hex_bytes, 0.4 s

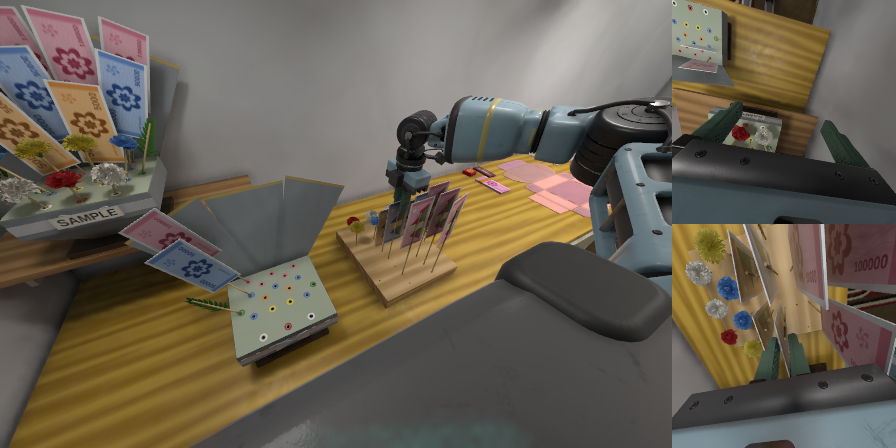R 180 378 509, 0 100 0, 45 0 -89, 14. L -535 79 200, 0 100 0, -90 -1 -43, 110. Base. Head -26 41. Camera 649, 0 66 75, 100 0 0

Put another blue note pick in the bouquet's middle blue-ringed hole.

803805805800800800F8C800800800800800800000800800800800800
